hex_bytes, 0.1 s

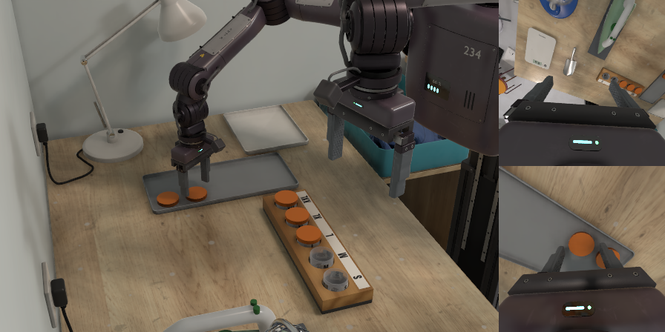R -147 934 1395, 0 100 0, -59 0 -80, 68. L 154 505 788, 0 100 0, -59 0 81, 110. Base. Camera 1774, -1 53 84, 100 1 0

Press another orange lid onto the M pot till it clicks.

8017FB84B800800800623800800800800800800000800800800
